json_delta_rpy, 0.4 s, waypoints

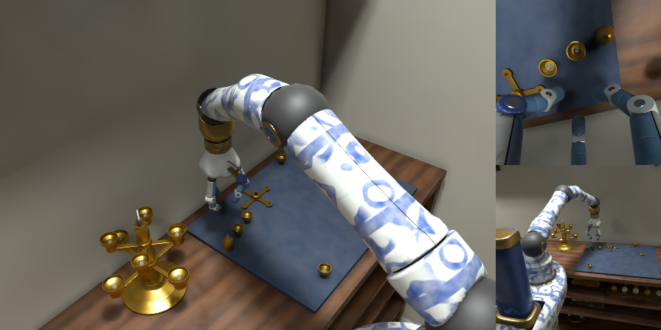R 639 -171 93, 0 -1 -100, 72 70 0, 39, tips 0 -28 147, 24 13 147, -24 14 147. Base. Camera 54 408 802, 52 -61 -60, -77 -64 -3

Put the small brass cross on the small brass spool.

{"arm": {"position": {"x": -0.4, "y": -2.6, "z": -0.4}, "rotation": {"roll": 0.2, "pitch": 0.0, "yaw": 0.0}, "thumb": {"thumb_x": 0.0, "thumb_y": -0.1, "thumb_z": 0.0}, "index": {"index_x": 0.1, "index_y": 0.0, "index_z": 0.0}, "middle": {"middle_x": 0.0, "middle_y": 0.1, "middle_z": 0.0}}, "base": {"forward": -4.0, "left": -71.6, "turn_left": -0.2}}
